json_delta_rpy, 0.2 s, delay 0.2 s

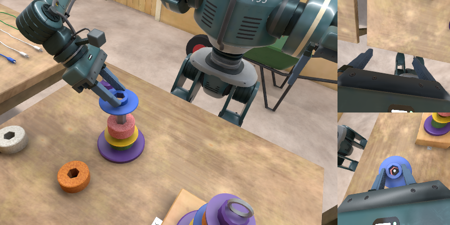R 502 -121 200, -31 60 -74, 89 45 -1, 42. L 303 280 303, 0 0 -100, 0 -100 0, 110. Base. Camera 814 147 567, -65 -27 -71, -50 86 14

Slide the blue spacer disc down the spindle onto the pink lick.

{"right": {"position": {"x": 0.2, "y": 0.0, "z": -10.4}, "grip": 0.30}}
